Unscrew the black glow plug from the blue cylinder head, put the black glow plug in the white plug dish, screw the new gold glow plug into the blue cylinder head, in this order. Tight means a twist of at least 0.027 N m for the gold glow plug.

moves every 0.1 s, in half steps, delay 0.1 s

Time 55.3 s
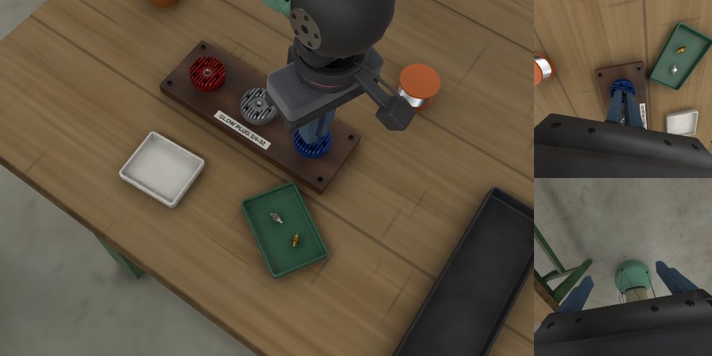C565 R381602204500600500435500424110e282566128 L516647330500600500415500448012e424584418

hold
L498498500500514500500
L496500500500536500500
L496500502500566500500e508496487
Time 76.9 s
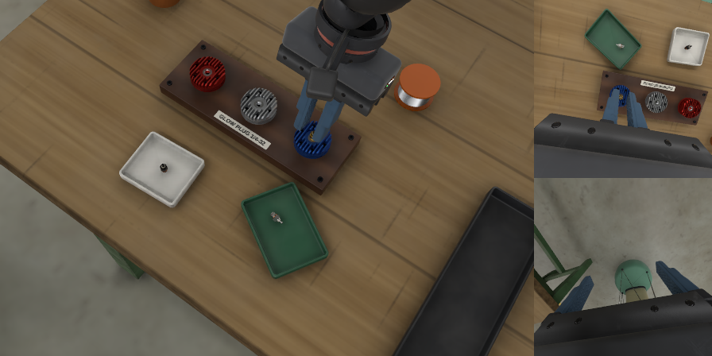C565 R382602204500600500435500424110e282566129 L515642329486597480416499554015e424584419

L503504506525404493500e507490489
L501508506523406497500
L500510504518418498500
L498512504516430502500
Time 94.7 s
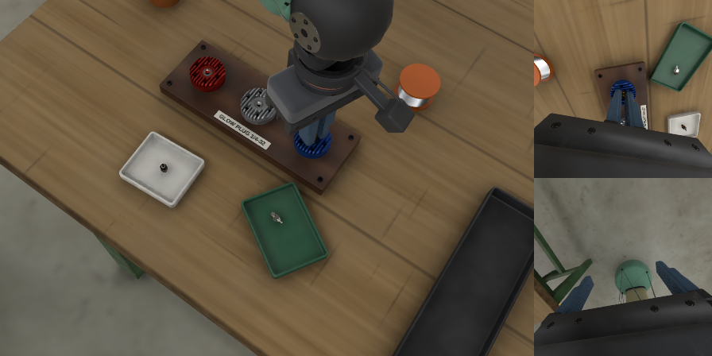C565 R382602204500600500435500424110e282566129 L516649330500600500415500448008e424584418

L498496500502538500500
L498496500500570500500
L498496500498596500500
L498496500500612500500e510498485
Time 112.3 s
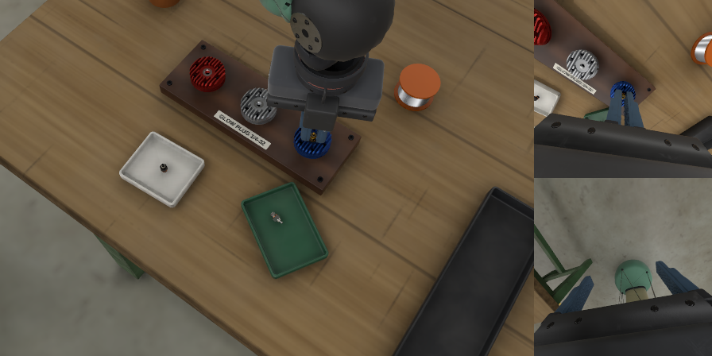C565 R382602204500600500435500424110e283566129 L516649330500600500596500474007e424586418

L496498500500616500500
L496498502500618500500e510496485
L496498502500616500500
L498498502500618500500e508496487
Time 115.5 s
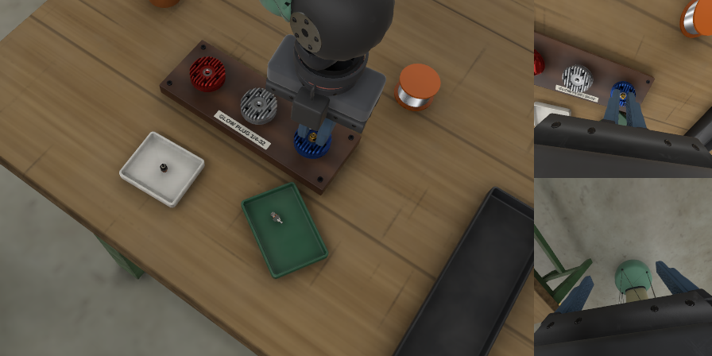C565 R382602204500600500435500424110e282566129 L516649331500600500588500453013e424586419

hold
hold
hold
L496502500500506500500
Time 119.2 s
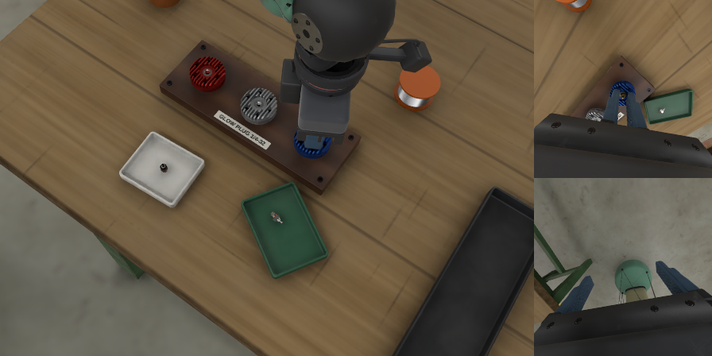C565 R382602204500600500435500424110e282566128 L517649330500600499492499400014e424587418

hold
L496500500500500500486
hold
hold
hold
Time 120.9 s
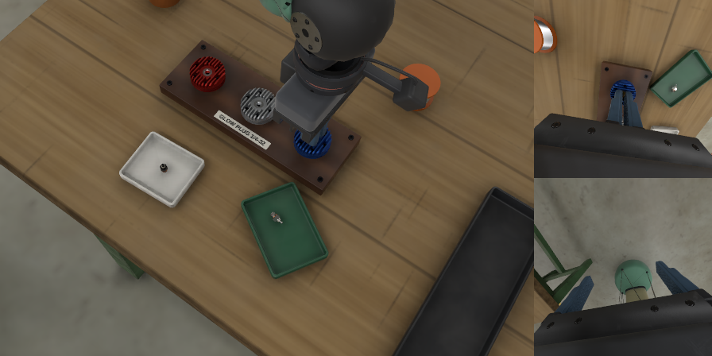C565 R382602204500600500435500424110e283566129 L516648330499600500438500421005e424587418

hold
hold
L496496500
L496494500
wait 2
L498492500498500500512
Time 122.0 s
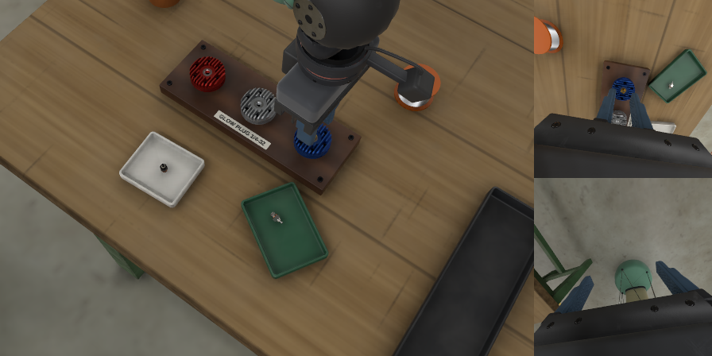C565 R382602204500600500435500424110e282566128 L516643331500600499438499422026e424586419

L496418500
L498432500
L498454500
L498470500
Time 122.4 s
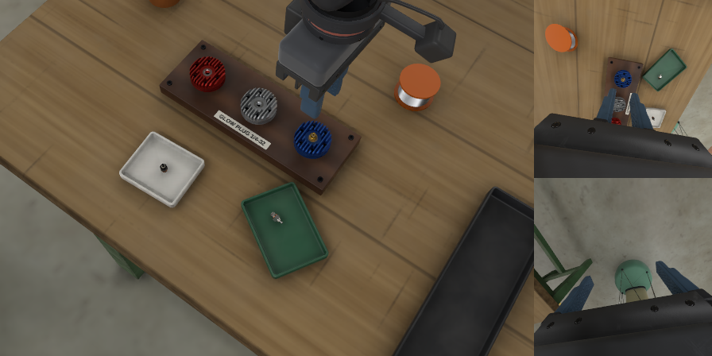C565 R382602204500600500435500424110e282566128 L516628330500600499438499422026e424583418

hold
hold
hold
hold
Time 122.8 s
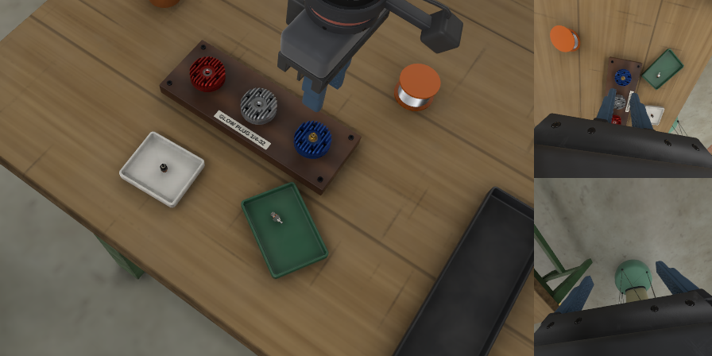C565 R382602204500600500435500424110e283566129 L516626330499600500438499422026e424582418

hold
hold
hold
hold
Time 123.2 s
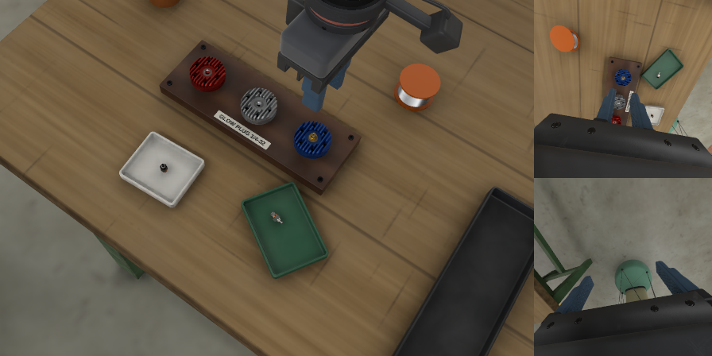C565 R382602204500600500435500424110e282566128 L516626330499600500438499422026e424582418

hold
hold
hold
hold
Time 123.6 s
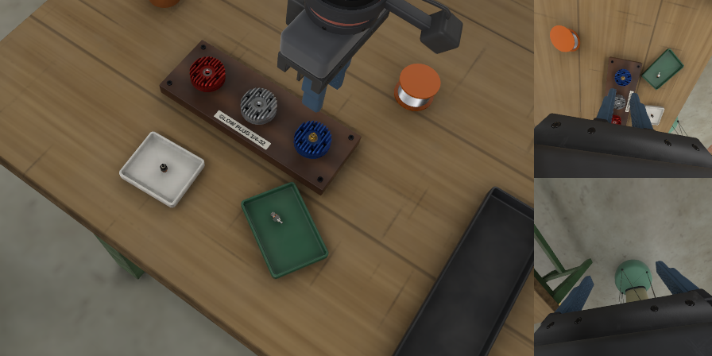C565 R382602204500600500435500424110e282566128 L516626330499600500438499422026e424582418

done
